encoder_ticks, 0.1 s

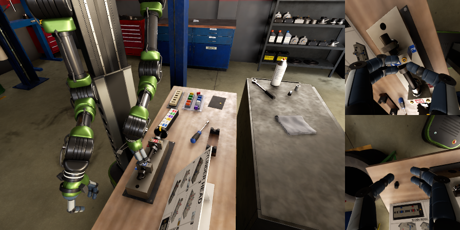R joints 24 -3 99 -27 -66 -135, 441 -432 942, 0 1 -100, -43 90 1, 35, tips 0 -27 146, 12 25 147, -12 25 147. L joints -48 26 59 21 -106 47, 416 -178 928, 18 -1 -98, -98 5 -18, 14, tips 0 16 129, 12 -15 131, -12 -15 130. Torso joints 804. Base. Camera 907 -402 1599, -59 52 -62, 68 73 -2
2322,2011,3176,1740,1296,516,35,0,-27,146,12,25,147,-12,25,147,1504,2348,2719,2287,841,2582,14,0,16,129,12,-15,131,-12,-15,130,804,0,0,2048

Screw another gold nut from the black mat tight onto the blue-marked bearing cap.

2322,2011,3176,1740,1296,516,35,0,-27,146,12,25,147,-12,25,147,1513,2307,2784,2382,988,2948,14,0,16,130,12,-15,131,-12,-14,130,804,0,0,2048
